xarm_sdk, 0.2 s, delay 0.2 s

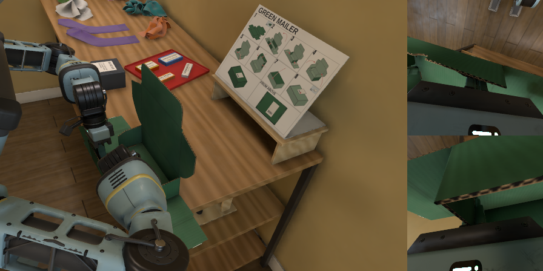R 460 -170 23, 47 3 -88, -5 100 0, 2. L 370 25 27, 2 -30 -95, -3 95 -30, 0. Base. Camera 226 -678 747, 44 62 -65, 86 -49 12
right.set_servo_cartesian([459.9, -170.1, 23.3, 179.7, 28.0, -177.4])
right.set_gripper_position(18)
left.set_servo_cartesian([370.0, 24.9, 26.7, -162.5, 0.7, -178.1])
left.set_gripper_position(0)
base.move(0.0, 0.0, 0.0)

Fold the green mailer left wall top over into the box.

right.set_servo_cartesian([460.5, -170.6, 21.5, 179.9, 28.2, -178.2])
right.set_gripper_position(3)
left.set_servo_cartesian([385.3, 38.4, 26.7, -163.6, 0.4, -178.1])
left.set_gripper_position(39)
base.move(0.0, 0.1, 0.0)
